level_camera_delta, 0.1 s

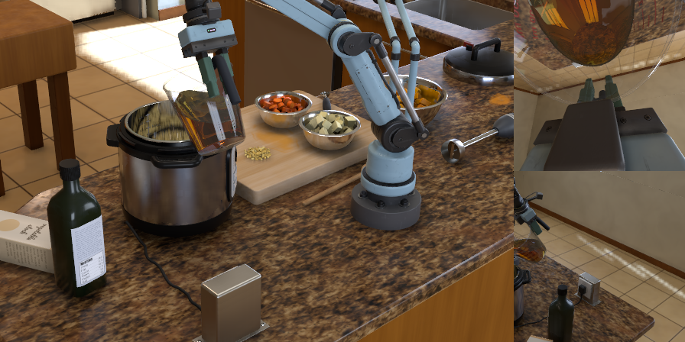R -58 637 1496, 27 85 -45, 85 0 52, 23. Camera 1017, 1 48 88, 100 -2 0

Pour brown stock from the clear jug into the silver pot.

R498500505494500496477
